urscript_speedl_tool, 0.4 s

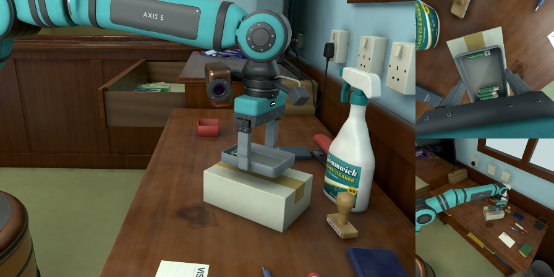R 98 268 644, 0 100 0, -62 0 -78, 84. Camera 376, 0 34 94, 100 -1 0

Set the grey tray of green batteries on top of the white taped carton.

speedl(in_tool([-0.005, -0.006, 0.040, 0.00, 0.00, -0.02]), a=5)
rq_move(84)
